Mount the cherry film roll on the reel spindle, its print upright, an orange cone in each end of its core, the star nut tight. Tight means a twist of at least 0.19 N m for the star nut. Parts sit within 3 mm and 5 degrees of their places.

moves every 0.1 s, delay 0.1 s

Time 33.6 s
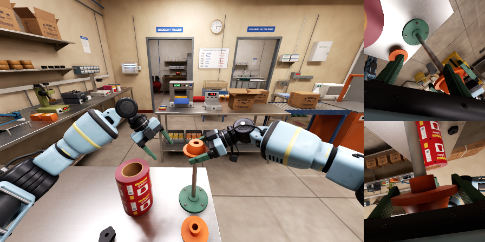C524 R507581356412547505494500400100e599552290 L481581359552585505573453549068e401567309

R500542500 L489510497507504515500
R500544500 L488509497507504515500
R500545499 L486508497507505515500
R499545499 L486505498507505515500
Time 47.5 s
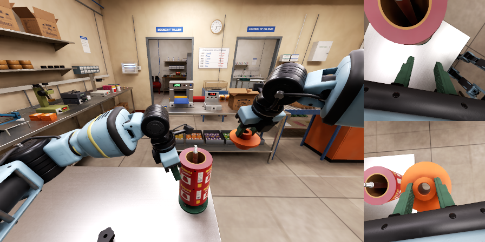C524 R554556352499586551599493513038e610513269 L495587336523596514529507405039e410554314

hold
R489497500500499502500 L492508497500502503500
R476494502499499503500 L482517494499503506500
R463493503497498503500 L472526491498504508500
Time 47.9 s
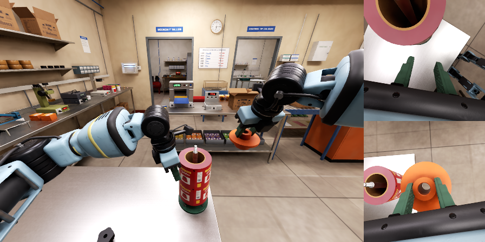C524 R552556352497586551599495514038e609513270 L493588336521597514528507404039e409555313

R454492505496497503500 L465532489498505510531
R448495505496496502500 L459535488498506510500
R445497505497495501500e458496520 L454535487497507510500
R448500505497495500500e458498517 L451534485497507508500
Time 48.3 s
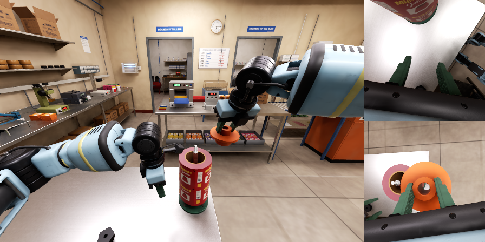C524 R533553353492588546598500518038e596512278 L479602331509599510520508402056e400559309

R455502504497495500500e462501515 L449532485497507506500
R467503503498496499500e471502510 L448529486497506504500
R478503502499497499500e479502507 L448527486497506503500
R489499501 L448523487497506501500
